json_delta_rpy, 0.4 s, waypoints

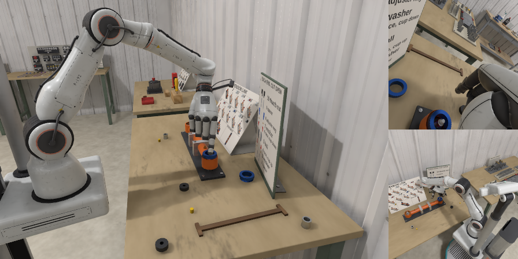R 592 4 140, -1 0 -100, -43 -90 1, 97, tips 21 -15 175, 22 144 178, 9 62 106, -14 57 94, -31 55 84. Base. Camera 201 -772 549, 36 85 -38, 92 -40 -3

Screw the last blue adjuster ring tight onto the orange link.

{"arm": {"position": {"x": 28.8, "y": -30.2, "z": -21.2}, "rotation": {"roll": -1.2, "pitch": -2.5, "yaw": 7.0}, "grip": 0.55, "thumb": {"thumb_x": 0.0, "thumb_y": 15.2, "thumb_z": 1.6}, "index": {"index_x": -0.7, "index_y": -16.7, "index_z": 0.8}, "middle": {"middle_x": 0.0, "middle_y": -0.1, "middle_z": -0.4}, "ring": {"ring_x": -0.1, "ring_y": 0.1, "ring_z": -0.2}, "little": {"little_x": 1.0, "little_y": 0.6, "little_z": -0.5}}, "base": {"forward": -0.2, "left": 0.3, "turn_left": 0.0}}
